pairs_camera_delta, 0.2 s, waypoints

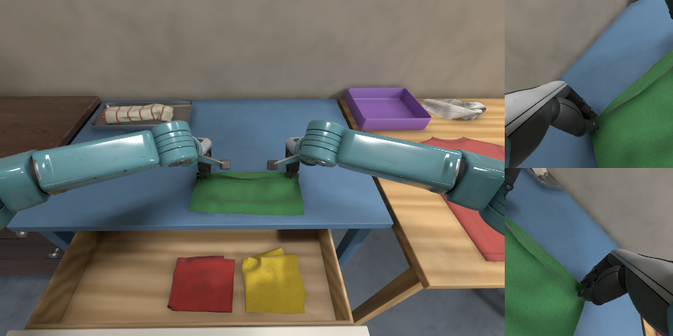R 103 8 626, 0 66 75, -4 -75 66, 0, tips 15 34 125, 20 49 125, 5 49 126. L -122 9 628, 0 66 75, 1 75 -66, 0, tips 13 -35 125, 19 -50 125, 3 -50 125. Base. Head 0 47. Camera 1271, 0 -68 -73

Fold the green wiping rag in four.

R: position x=+0 y=-2 z=+4 rotation rx=+0.2 ry=+0.0 rz=+0.0 thumb thumb_x=+2 thumb_y=+17 thumb_z=-6 index index_x=-1 index_y=-11 index_z=-5 middle middle_x=+0 middle_y=-7 middle_z=-3 | L: position x=+0 y=-3 z=+4 rotation rx=+0.2 ry=+0.0 rz=+0.0 thumb thumb_x=+4 thumb_y=-17 thumb_z=-6 index index_x=+1 index_y=+12 index_z=-5 middle middle_x=+1 middle_y=+4 middle_z=-2 | base forward=+0 left=+0 turn_left=+0.0
